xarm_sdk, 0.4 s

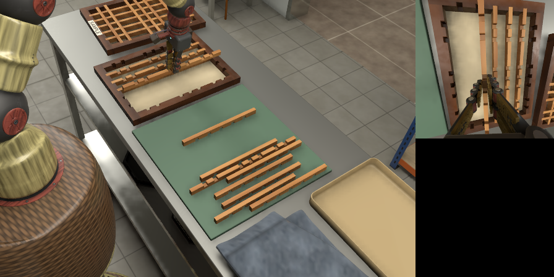R 685 173 83, 7 19 -98, 30 93 20, 11. Base. Camera -195 -665 1056, 53 41 -74, 64 -77 3
arm.set_servo_cartesian([685.2, 172.9, 82.5, 168.5, 0.4, 162.3])
arm.set_gripper_position(72)
base.move(0.0, 0.0, 0.0)

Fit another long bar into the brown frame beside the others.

arm.set_servo_cartesian([685.5, 173.9, 68.7, 168.2, 0.7, 162.3])
arm.set_gripper_position(2)
